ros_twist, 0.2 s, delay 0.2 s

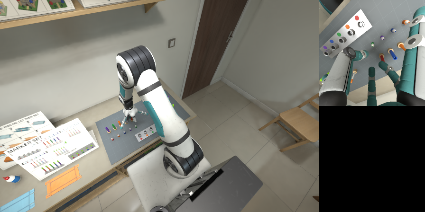R 530 52 183, -1 0 -100, 100 1 -1, 35, tips 0 -26 147, 111 -36 131, 15 20 146, -15 20 146, -112 -36 130. Base. Camera 5 147 1000, 50 -33 -80, -55 -84 0

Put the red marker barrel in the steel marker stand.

twist: {linear: {x: 0.157, y: -0.002, z: -0.105}, angular: {x: 0.00, y: 0.00, z: 0.00}}
gripper: {position: 0.036}
thumb: {thumb_x: 0.000, thumb_y: 0.000, thumb_z: 0.000}
index: {index_x: 0.000, index_y: 0.000, index_z: 0.000}
middle: {middle_x: 0.000, middle_y: 0.000, middle_z: 0.000}
ring: {ring_x: 0.000, ring_y: 0.000, ring_z: 0.000}
little: {little_x: 0.000, little_y: 0.000, little_z: 0.000}
cmd_vel: {linear: {x: 0.000, y: 0.000}, angular: {z: 0.00}}
